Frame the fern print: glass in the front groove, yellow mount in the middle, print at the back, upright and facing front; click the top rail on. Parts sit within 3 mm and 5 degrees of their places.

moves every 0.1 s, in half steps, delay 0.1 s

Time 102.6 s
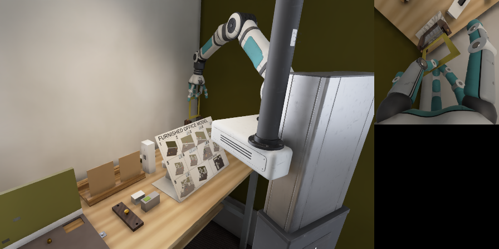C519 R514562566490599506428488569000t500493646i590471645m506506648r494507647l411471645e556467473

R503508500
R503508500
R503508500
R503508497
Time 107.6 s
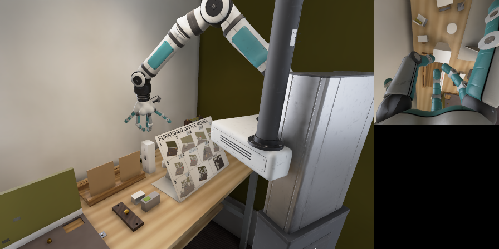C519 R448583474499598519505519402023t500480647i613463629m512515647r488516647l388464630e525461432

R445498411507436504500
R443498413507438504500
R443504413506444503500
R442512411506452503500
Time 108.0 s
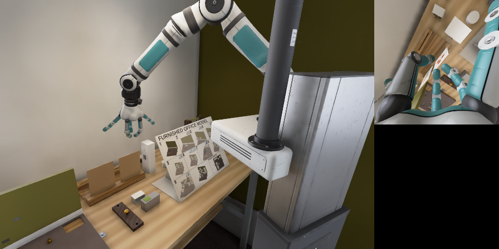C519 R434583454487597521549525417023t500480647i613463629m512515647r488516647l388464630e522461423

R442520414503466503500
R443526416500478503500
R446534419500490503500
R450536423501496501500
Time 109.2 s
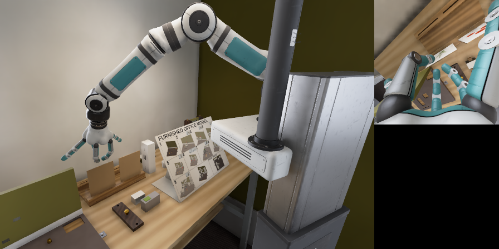C519 R411595422479596519571528435023t500480647i613463629m512515647r488516647l388464630e508476410

R506538500
R503536500
R503532500
R503524500
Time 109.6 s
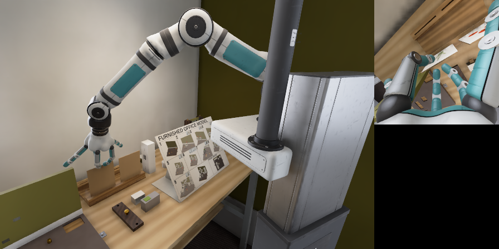C519 R412603422479596519571528435023t500480647i613463629m512515647r488516647l388464630e505480410

R504514499
hold
hold
R503496500
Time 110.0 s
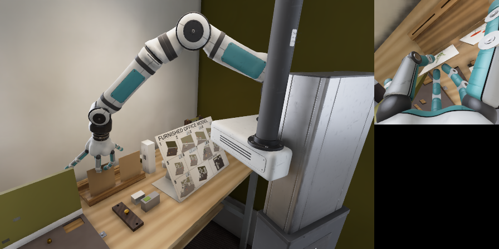C519 R412607422479596519571528435023t500480647i613463629m512515647r488516647l388464630e504482410

Rt500502500m498498500r501499500l499500499
Rt500505500m496496500r503496500
Rt500505500m496495500
Rt500505500m496495500r503496500l498499498
Rt500505500m496495500r503496500
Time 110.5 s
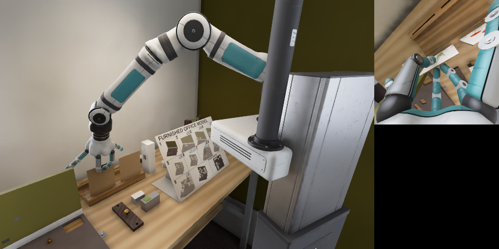C519 R412607422479596519571528435014t500485647i613463629m509512647r491513647l389464631e504482410

Rt500505500m496495499r503496500
Rt500506500m496494501r503495500
Rt500506499m495494501r504495499
Rt500501499m497496500r505494501
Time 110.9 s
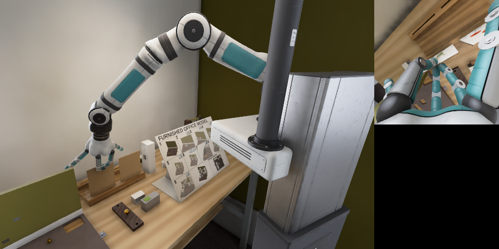C519 R412606422479596519571528435004t500490648i613463629m506508649r492509648l388464630e504482410

Rt500503498m496496497r506494501
Rt500510494i498501502m493491493r506494494l501500501
Rt500516491i496502504m490487490r509490488l504501503
R503494500t500519488i494502505m488485488r511488485l507502506
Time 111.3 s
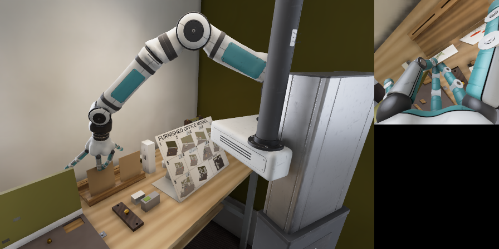C519 R412607422479596519571528435002t500490647i612464630m505506649r493506650l388464630e504482410

R503480500i494502505r511488489l506502505
R501462499i494502505r510489491l506502505
R501448499i494502505l506502505
R503438500499500499500i494502504l506502504
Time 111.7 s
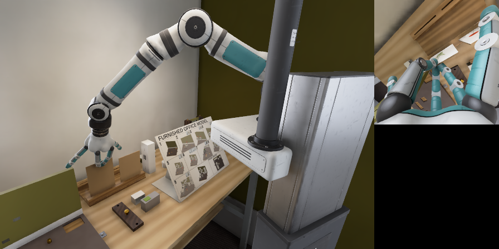C519 R412601421479596519571528435000t500491647i605466636m505506649r494506647l396466637e506479410

R501420501496500496500t500517490i494502504
R501402501493502493500t500515491i493502504m488484488r511488490
R503390500493502493500i493502504r511488489l504502503
R503388500493500493500i493502504l505502503
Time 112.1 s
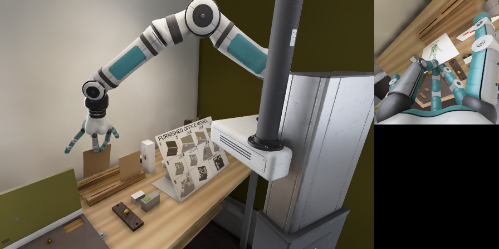C519 R412583422483597516571523434000t500493646i597469641m505506649r494506647l401468640e511472411

R506390503493502490500i494502503
R508394511492508491500
R524410536493520493500i497501502l502500501
R540430559494534494500
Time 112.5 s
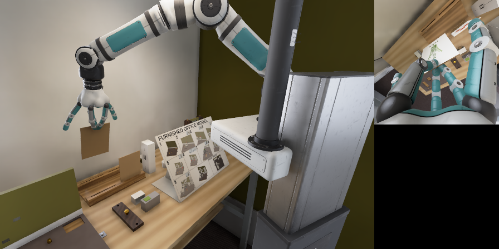C519 R413560424489599511569515430000t500493646i591471644m505506649r494507647l406470643e516465412

R554460576494546497500
R561482586496554499500
R562496590497556497500
R561498589499554499500
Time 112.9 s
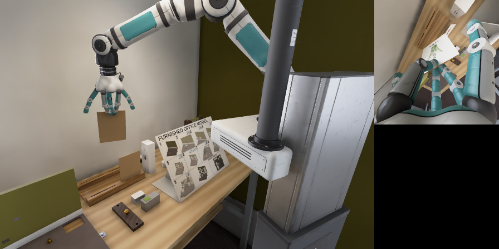C519 R426553443495599510536511407000t500493646i589471645m505506649r494507647l408470644e525458420

R562498587499554499500
R564496589499556499500
R564498589497556500500
R564498589497554500500t500514492m487484488r512487489l501501500
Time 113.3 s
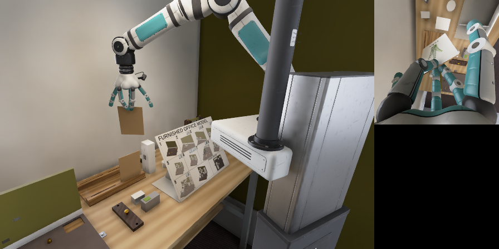C519 R438553461499600509500509400000t500493646i589471645m505506649r494507647l408470644e529455425

R564498589499554499500
R561496589499554499500
R562498587499554501500m487483487r512487488l502501501
R564498589499554501500
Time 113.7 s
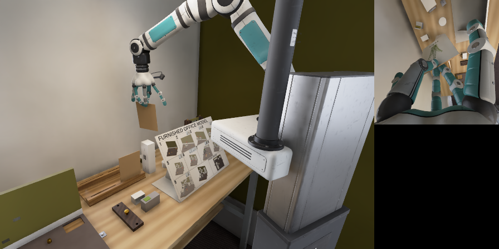C519 R451553480502600506459507409000t500493647i589471645m505506649r494507647l409471644e534454433

R564498589499554501500
R562498590499554501500
R564498589499554501500
R564498589499554501500
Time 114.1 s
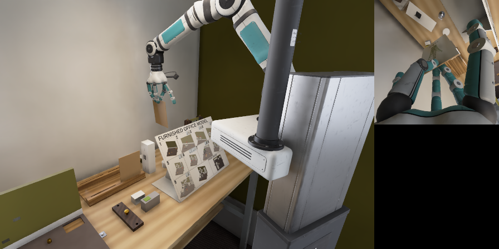C519 R466553502503600503422504437000t500493647i589471645m505506649r494507647l411471645e540454442

R564496589499556501500
R564496589500556503500
R562498587501554501500
R562498587501554501500
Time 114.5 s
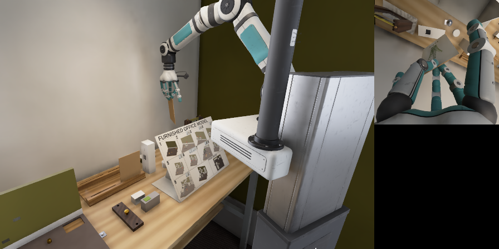C519 R478553520502600501405502470000t500493647i589471645m505506649r494507647l411471645e543455449

R564498589501554501500
R564498589501554501500
R564498589503554503500
R564498589501554504500t500513492r513487488
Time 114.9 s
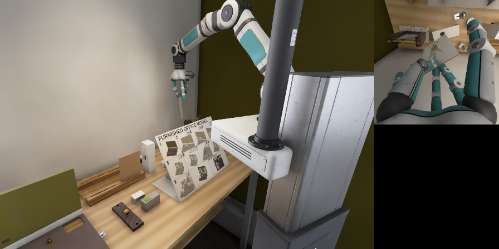C519 R491553539501600500401501511000t500493647i589471645m505506649r494507647l411471645e546460458

R565498587501554504500
R562498587503554503500
R561500586501554501500
R558504580501550501500
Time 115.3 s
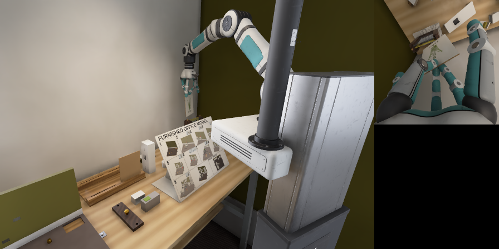C519 R506553561499600501416499554000t500493647i589471645m505506649r494507647l411471645e551469471

R542518554501534501500
R522528526501518501500
R508520506
hold
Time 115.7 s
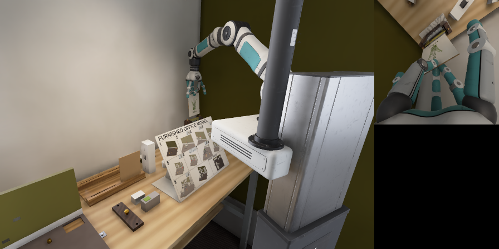C519 R511558570498600501427498568000t500493647i589471645m505506649r494507647l411471645e552474477

hold
Rt500512492m486483486r514487487
hold
R501502496501498504500
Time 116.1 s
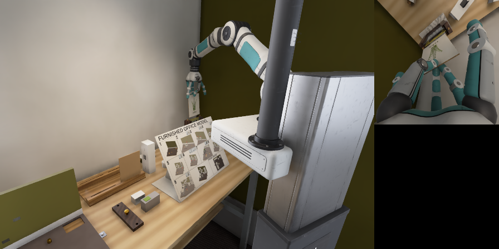C519 R511558569498600502427498568000t500493646i589471645m505506649r494507646l411471645e553474477

R503506494504498507500m486484487r510488491
R504506493504498510500
R503506492503498509500
R503506494503498506500
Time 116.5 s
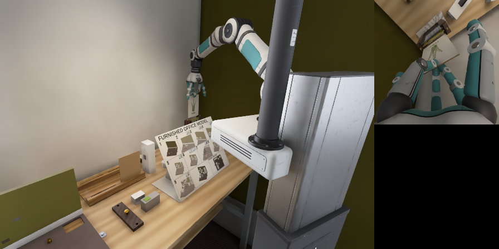C519 R511559569493600504426492567000t500493646i589471645m505506649r494506647l411471645e554472475

R501508496
R501508499
R501510499t500512493r512488490
R503510497
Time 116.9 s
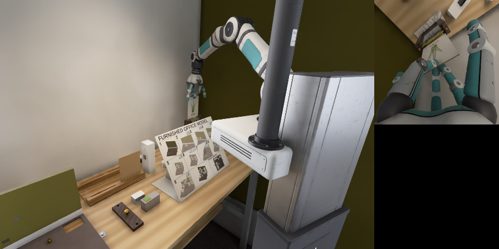C519 R511561568491600505426490566000t500493646i589471645m505506649r494506647l411471645e555471475

R503508497
R503506500r510489490
R503508500
hold
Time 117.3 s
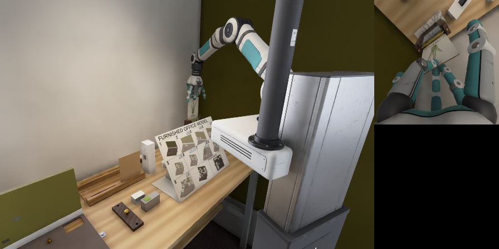C519 R511564568491600504426491566000t500493647i589471645m505506649r494506647l411471645e554471475

hold
hold
R503514497
R503536497
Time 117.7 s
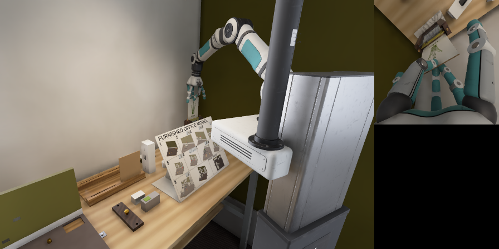C519 R511565568491600505426490566000t500493647i589471645m505506649r494506647l411471645e554472475

R503560497
R503574497
R503582497500498503500
R501580499m486483486r511489490
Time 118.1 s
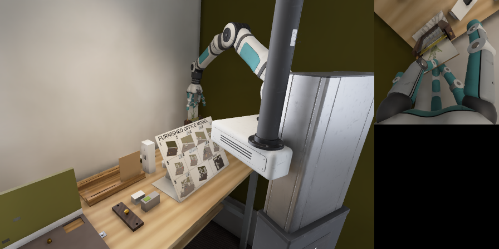C519 R511579568491600504425491566000t500493647i589471645m505506649r494506647l411471645e553476478

R504568499
R503552497
R503536497
R503524497
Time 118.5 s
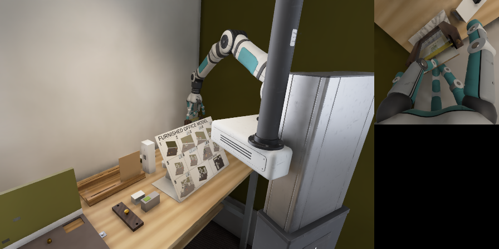C519 R511593568490599504425490565000t500493647i589471645m505506649r494506646l411471645e552482482

R503512497
hold
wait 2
R503496500t500506497m493491494r506494496
R503494500t500499500m500499500r500499500
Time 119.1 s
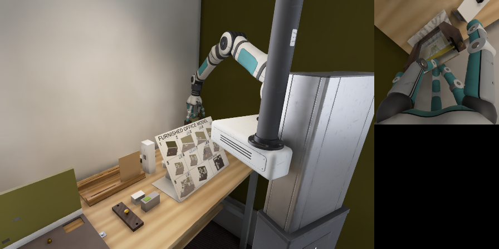C519 R511596568490599504425490565000t500492647i589471645m505506649r493506647l411471645e552484483

R504492499m501501499r500501500
R503488497r500500499
R501472496t500500499m500501498r500500499
R500452492500498500500t500499499m500501498r500501499
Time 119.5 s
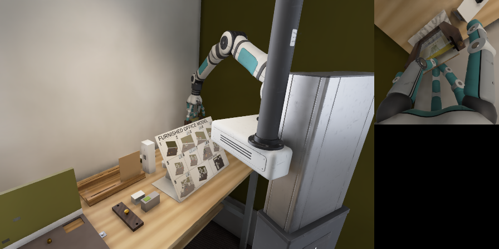C519 R511594568490599504425490565004t500491647i589471645m507508649r492508647l411471645e552483482

R492436469500492500500t500495500i502500499m502503499r498503500l498499499
R480430442500486500500t500492500i512496493m504507499r496507500l488496493
R469440419500480497500t500490500i513496492m506508499r495509500l487496492
R466458408500476497500t500490500i513496492m506509499r495509500l487496492
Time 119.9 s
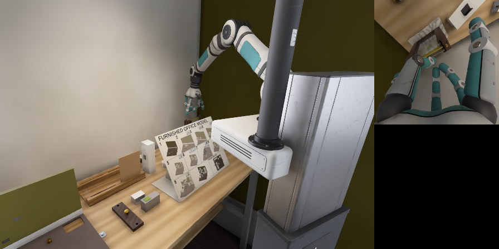C519 R507579557491599504419490558018t500483646i598468641m510513647r489513647l402468640e552470472

R465468403499474499500i512496491m504506500l488496491
R465468400499476499500i510496492r498503500l490497492
R465470400499476499500i507497494l493497494
R465474400499474499500
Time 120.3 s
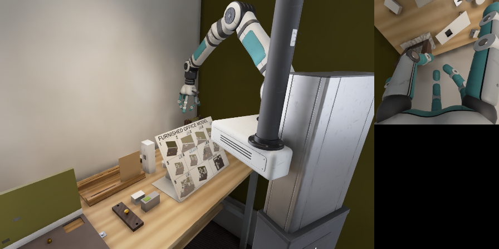C519 R499574538491600503411491544031t500477646i610464632m513519647r486519647l390465632e551461463

R465478400499474499500l498499498
R463478399499474499500i501500499
R463480399497474500500
R463482399497474500500
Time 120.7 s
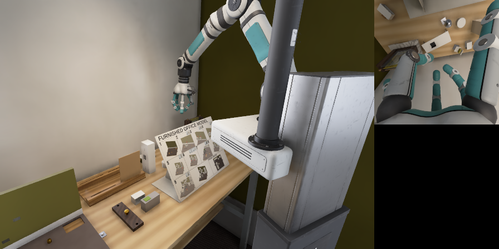C519 R491569516492600501404492525031t500476646i612463630m514519647r486519646l388463629e550452450

R463486399500474500500
R465490398500474500500i502499498
R465492398499474499500
R463492399499474499500
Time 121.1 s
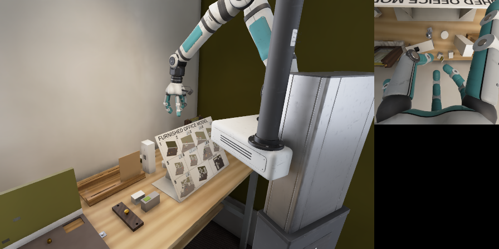C519 R483567493493600499400493506031t500476646i612464630m514519647r486519646l387463629e550447439

R462494398499474499500i501500499
R463500396500474500500
R465502398500474500500
R465504398500474500500
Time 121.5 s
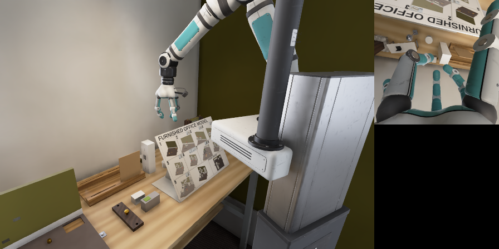C519 R474566471494600499401494486031t500476646i612464630m514519647r486519646l387463629e549445430

R465506398499474499500
R462508398499474499500
R463512399500474500500
R463516399500474500500
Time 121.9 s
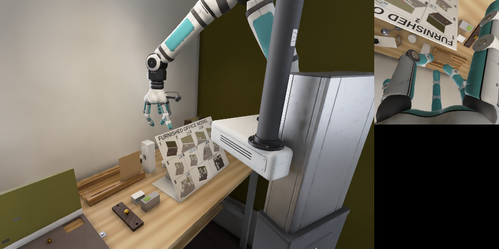C519 R465568449496600498406496467031t500476646i611464631m514519647r486519646l387463629e546445424

R463518399500474500500
R465518400499474501500
R466522399499476501500
R465524400500476500500
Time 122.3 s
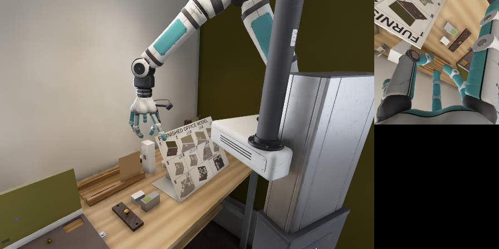C519 R457573427497600498414496449031t500476646i611464631m514519647r486519646l387463629e540447417

R465528400500474500500
R465530403500476500500
R469542410500478500500
R472556419500478500500
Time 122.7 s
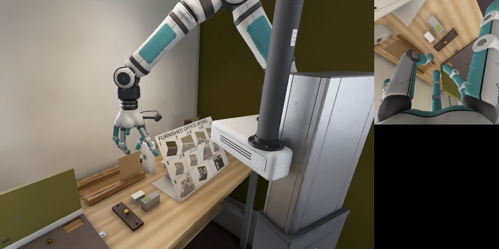C519 R448580405498600498425497434031t500476646i611464631m514519647r486519646l387463629e531452410

R480576439499484501500
R488592462499490501500
R496604484
R500606497
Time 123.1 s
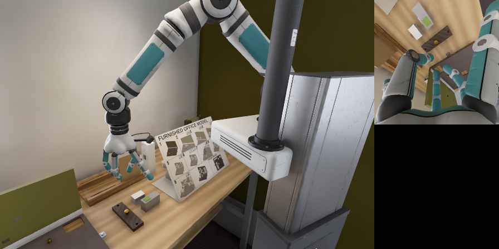C519 R444598393499600498433498426031t500476646i611464631m514519647r486519646l387463629e519462403

R501606501
R503600500
R503580500
R504554501
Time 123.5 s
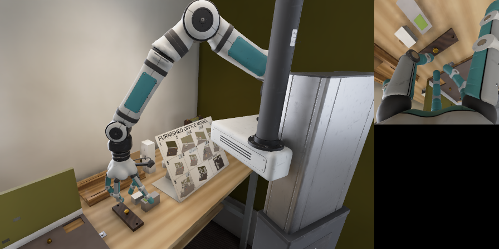C519 R444623393499600498433497426031t500476646i611464631m514519647r486519646l387463629e507478402

R503526500
R503506500
hold
hold
R501512501
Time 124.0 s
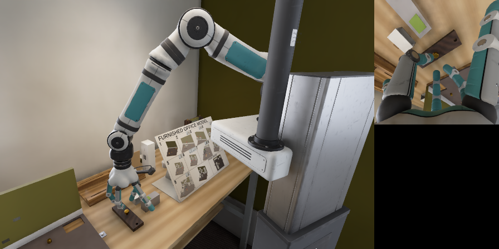C519 R444626393498600498433497426031t500476646i611464631m514519647r486519646l387463629e505481402

R500528503
R500536503
R503538503
R501532501
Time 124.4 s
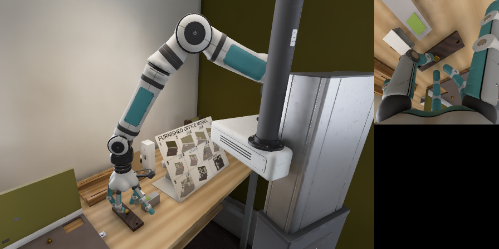C519 R444632394498600498433497426031t500476646i611464631m514519647r486519646l387463629e502486401

R503524500
R503512500
hold
hold
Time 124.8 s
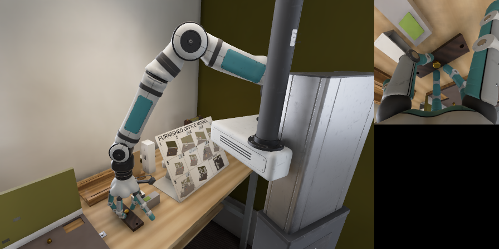C519 R444637394498600498433497426031t500476646i611464631m514519647r486519646l387463629e501489401

Rt500501500m499498500r501499500
Rt500505500m497495500r503496500
hold
Rt500505500m497495500r503496500
Rt500505500m496495500r503496500
Rt500505500m496495500r503496500
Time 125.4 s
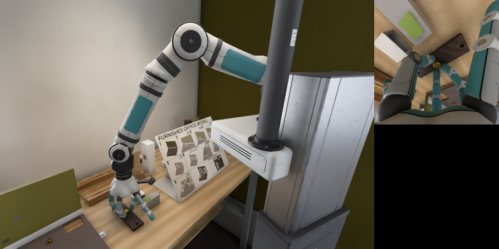C519 R444637394498600498433497426021t500481646i611464631m511515647r488516647l387463629e501489401

Rt500505500m496495499r503496500
Rt500501500m499499499r503496500
Rr504496500
Rt500507496i501500499m496493496r503496497l501500501
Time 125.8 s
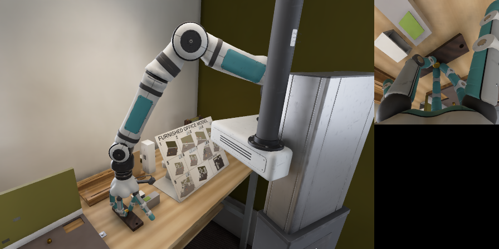C519 R444637394498600498433497426013t500485647i611464631m508512648r491512647l387463629e501489401

Rt500517491i499500501m490486492r507490492l505502505
Rt500521487i495502504m488484489r509487489l506502505
R501496501i493502506m489485489l506502505
R501478501t500519488i494502505m490484489l506502505
